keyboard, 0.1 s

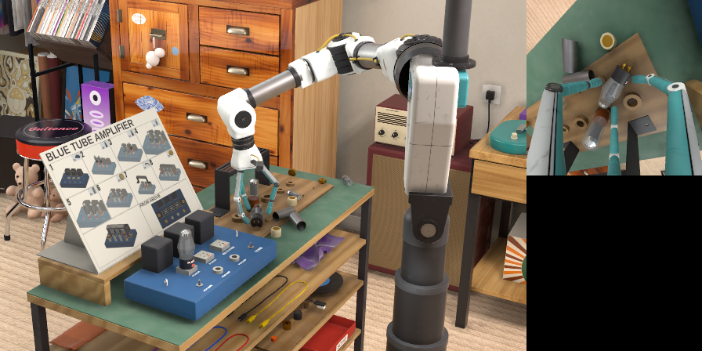R -15 956 2149, 16 98 8, -99 16 4, 69, tips 0 -34 199, 39 23 200, -39 23 200. Base. Camera 992, 0 37 93, 100 -1 0

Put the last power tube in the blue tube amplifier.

> x1
